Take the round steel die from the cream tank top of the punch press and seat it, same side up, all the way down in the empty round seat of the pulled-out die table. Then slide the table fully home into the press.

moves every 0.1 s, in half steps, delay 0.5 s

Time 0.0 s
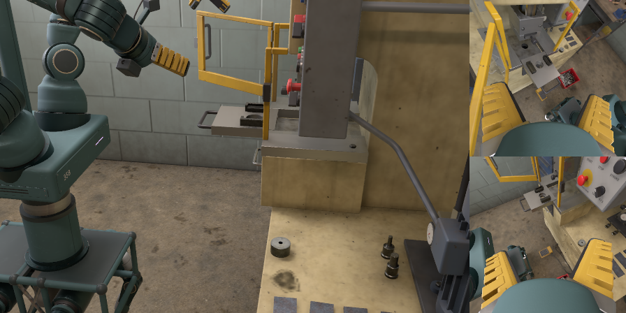C527 R459569491539565565587496451087e362515483 L481566644537566434425480437087e387517644

hold
R508514499500504502500
R520534500498510504500
R536560501496518506500
R550582500495524508500
R556594500495526508500
R558596499495528508500
R558600499495530510500
R560602501495530510500
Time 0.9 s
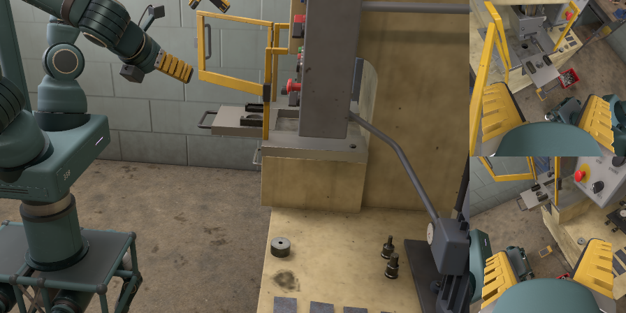C527 R462574491541566563585497447087e364516483 L481566644537566434425480437087e387517644

R560600501495530508500
R560598499495530508500
R558596499495530510500
R558598501495530510500
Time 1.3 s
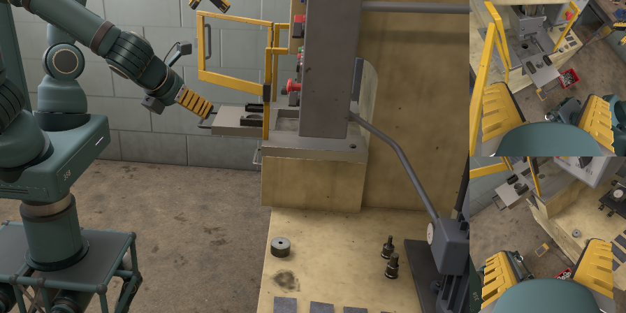C527 R474593491547571552573501432087e375519480 L481566644537566434425480437087e387517643

R560598501495530508500
R560596499495528508500
R560598499495530508500
R560598499495530510500
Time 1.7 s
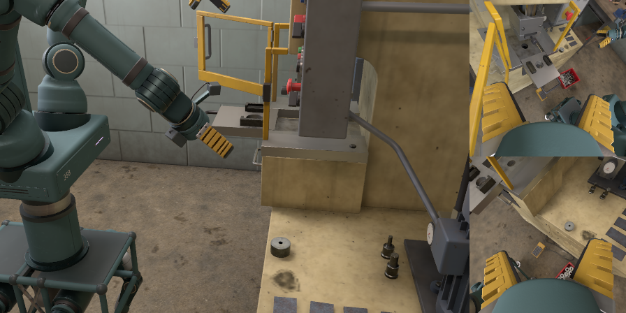C527 R487615491551577539557503418087e392526479 L481566644537566435425480437087e387517643

R560598501495530510500
R562598501493530509500
R558594501493528509500
R558592501495528508500
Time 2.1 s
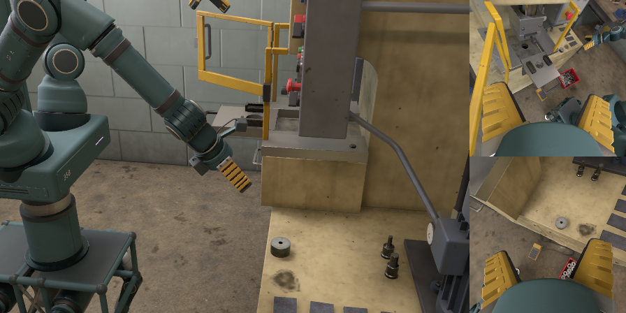C527 R499636491552582525539504408087e410536482 L481566644537566435425480437087e387517643

R550576502496524506500
R538554501496518504500
R524530500
R508510499498504502500
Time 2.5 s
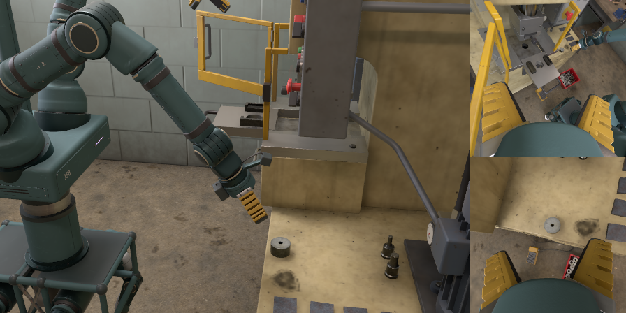C527 R512657491550586511518502402087e428551493 L481566644537566435425480437087e387517643

R502502500
R500500500500500500500
R500500500
R500500498500500500478
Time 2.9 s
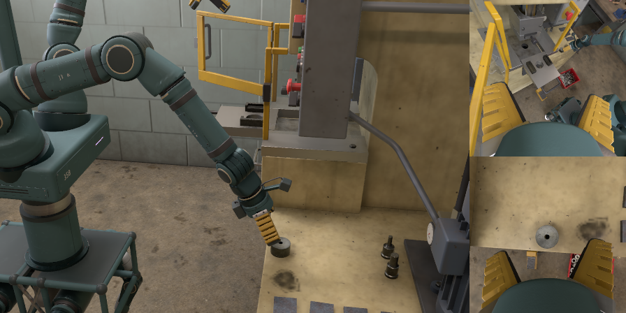C527 R521671492546589502503500400087e440568507 L481566644537566435425480437087e387517643

R506506502
R514520503
R520536502
R524544502
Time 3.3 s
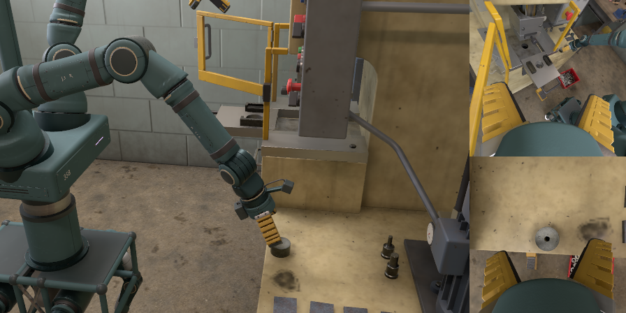C527 R522672492546589501502500400087e441570510 L481566644537566434425480437087e387517643

R524538502
R520532502
R512520499
hold
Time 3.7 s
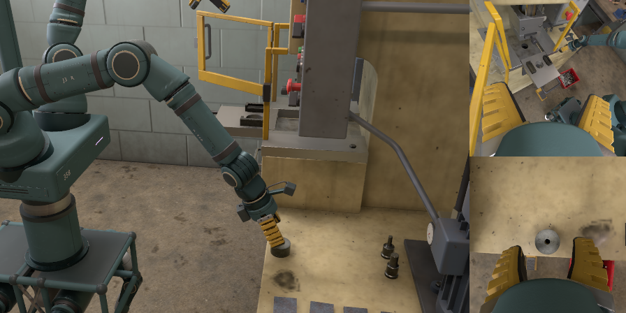C527 R524674492545589501502500400066e442573510 L481566644537566434425480437087e387517644

hold
R500498502500500498460
R500500502500500500460
R500500500500500500460
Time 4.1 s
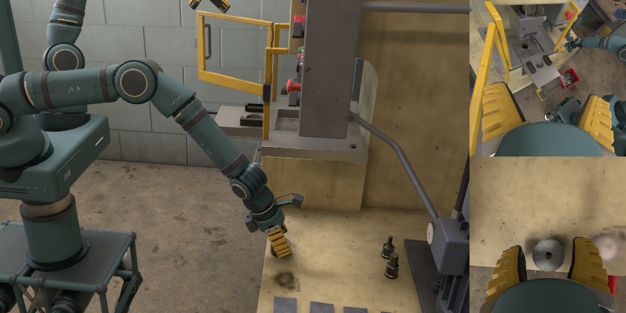C527 R528682492545589501502500400066e444583511 L481566644537566434425480437087e387517643

hold
R500500500500500500460
R500500500500500500460
R500500500500500500490
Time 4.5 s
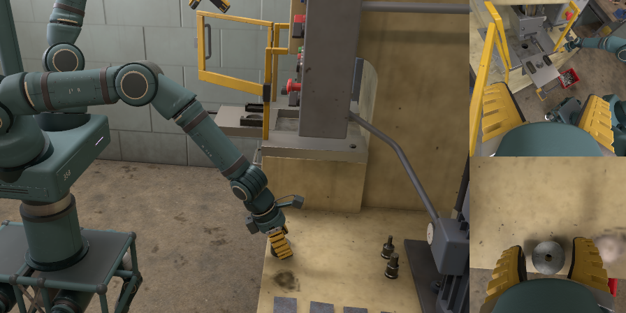C527 R529682492546589501502500400066e445584511 L481566644537566434425480437087e387517643

R500500500500500500490
R500500500500500500490
hold
hold
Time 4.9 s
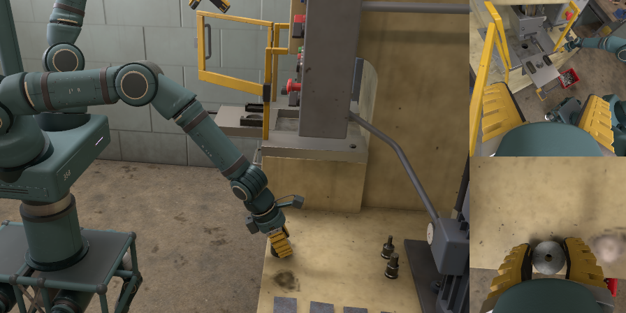C527 R529682492546589501502500400047e445584511 L481566644537566434425480437087e387517644

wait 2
R490480503500494498500
R481458510500488498500
R470432526500482496500
R460422547500476496500
R457420564500476494500
R457428570502476496500
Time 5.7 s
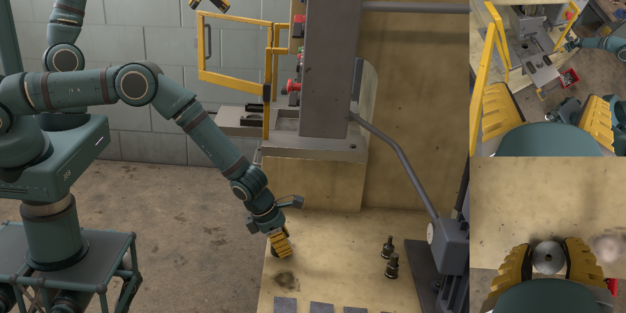C527 R528682492546589501503500400047e445584511 L481566644537566434425480437087e387517643

R460432575502478496500
R460432579502478496500
R460436581500478496500
R460438579500478496500
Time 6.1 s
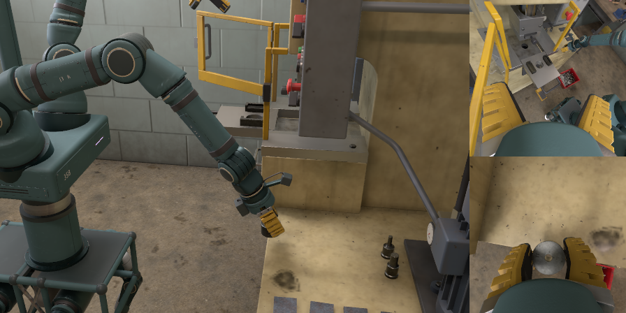C527 R521669499548587508517499401047e440569507 L481566644537566434425480437087e387518643

R463436585502478494500
R464438581502480494500
R466438583502480496500
R470440585500478496500
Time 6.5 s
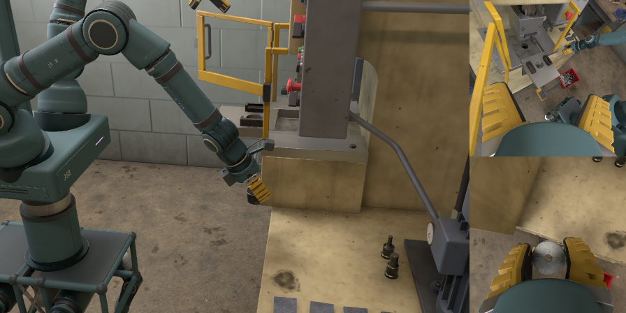C527 R513655515549585516532499405047e432552506 L481566644537566434425480437087e387518643

R475440588500478496500
R479442588502478496500
R489442589502478496500e477478538
R495442595500478498500e482484548
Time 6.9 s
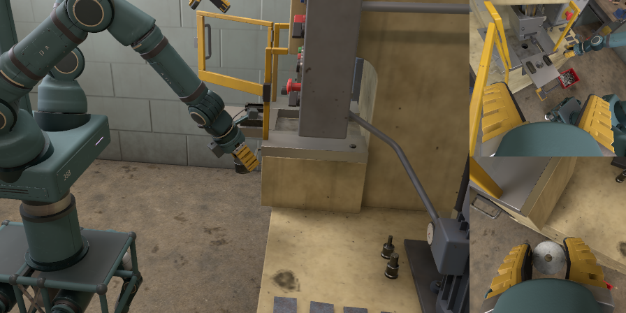C527 R505642533550583524547498412047e424541509 L481566644537566434425480437087e387518643

R505446596500478498500e488492555
R516452597502476498500
R528464596502476500500
R536476598502474500500
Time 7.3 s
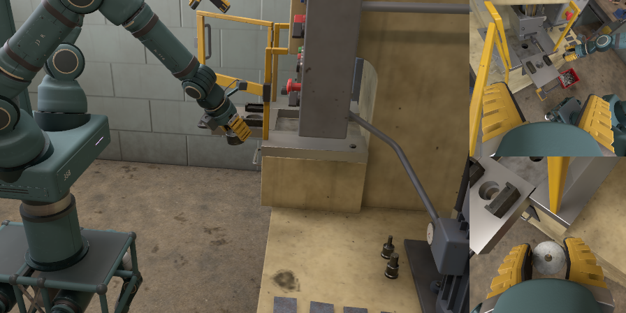C527 R500630552548582533560496420047e417533517 L481566644537566434425480437087e387518643

R541500591502474500500
R547522589504474502500
R542542571506478502500
R532548550506482502500
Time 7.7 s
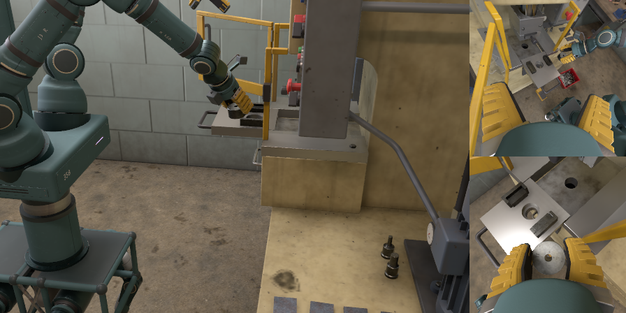C527 R502619572542581541573496432047e415531528 L481566644537566435425480437087e387517643

R520540531504488502500
R514532521502492502500
R509516509502496500500
hold
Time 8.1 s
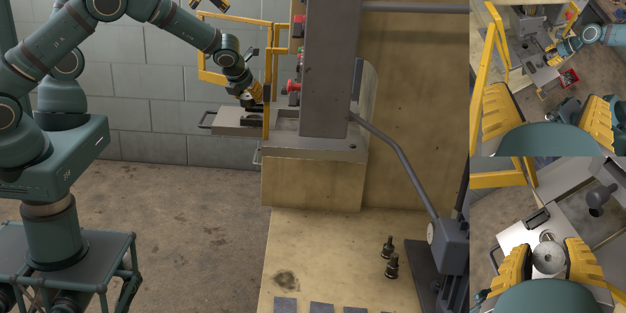C527 R511621592533581549585498447047e423542538 L481566644537566435425480437087e387517643

hold
hold
R498500500
R498502498
